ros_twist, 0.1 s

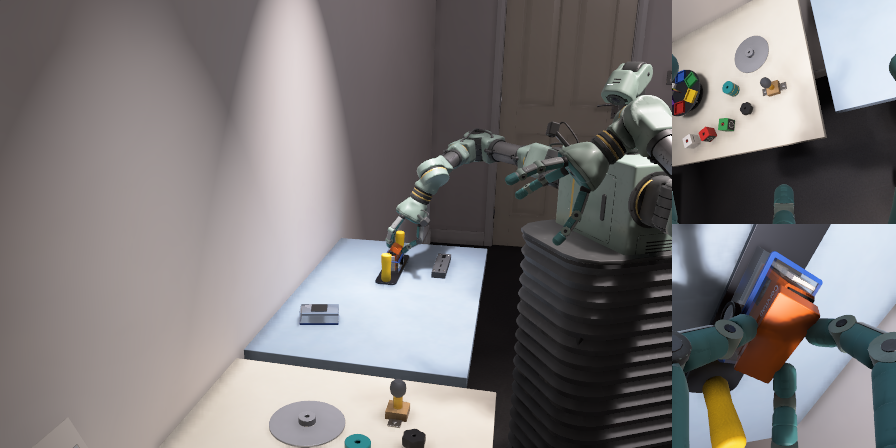R 437 -431 881, 45 -8 -89, 78 -45 43, 36, tips 0 -29 146, 21 13 145, -21 13 145. L 412 245 1177, 74 -23 -63, -31 -95 -2, 142, tips 0 82 147, 71 -41 147, -71 -41 147. Base. Camera 1034 1256 1483, -23 -93 -29, -97 24 -1

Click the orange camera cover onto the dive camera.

right_twist: {linear: {x: -0.001, y: 0.000, z: 0.033}, angular: {x: -0.02, y: 0.10, z: 0.00}}
right_gripper: {position: 0.021}
right_thumb: {thumb_x: 0.000, thumb_y: 0.000, thumb_z: 0.000}
right_index: {index_x: 0.000, index_y: 0.000, index_z: 0.000}
right_middle: {middle_x: 0.000, middle_y: 0.000, middle_z: 0.000}
left_twist: {linear: {x: 0.000, y: 0.000, z: 0.000}, angular: {x: 0.00, y: 0.00, z: 0.00}}
left_gripper: {position: 0.142}
left_thumb: {thumb_x: 0.000, thumb_y: 0.000, thumb_z: 0.000}
left_index: {index_x: 0.000, index_y: 0.000, index_z: 0.000}
left_middle: {middle_x: 0.000, middle_y: 0.000, middle_z: 0.000}
cmd_vel: {linear: {x: 0.000, y: 0.000}, angular: {z: 0.00}}
